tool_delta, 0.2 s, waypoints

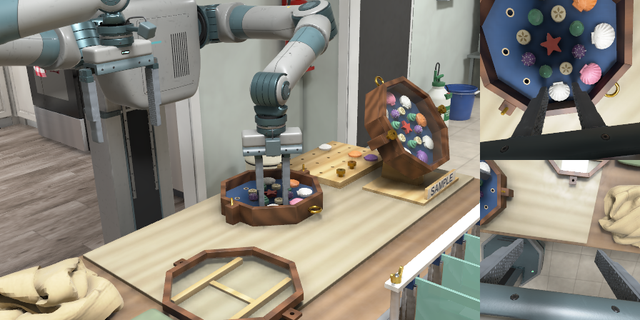R -240 299 1041, 0 100 0, -70 0 -72, 128. L 52 513 1130, 0 100 0, 100 0 2, 42. Base. Camera 566, -2 34 94, 100 5 0

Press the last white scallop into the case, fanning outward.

R500500501500500500500 L525512466500500494500 B500500500
